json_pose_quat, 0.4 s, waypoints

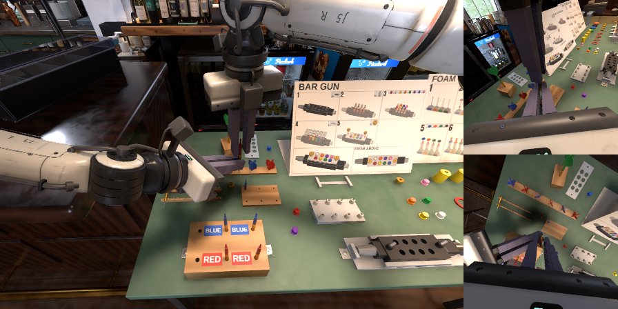R 471 -12 1065, 0 0 -100, 35 -94 0, 16. L 466 -5 1021, 59 -63 -50, -73 -68 0, 7. Base. Camera 152 2 1350, 72 1 -69, 2 -100 0
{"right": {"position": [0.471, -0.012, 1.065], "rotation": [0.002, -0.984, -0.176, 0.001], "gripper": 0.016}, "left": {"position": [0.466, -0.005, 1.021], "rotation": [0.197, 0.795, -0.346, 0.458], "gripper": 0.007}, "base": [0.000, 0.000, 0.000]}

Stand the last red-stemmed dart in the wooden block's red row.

{"right": {"rotation": [0.001, -0.927, -0.374, 0.001], "gripper": 0.000}, "left": {"gripper": 0.000}}
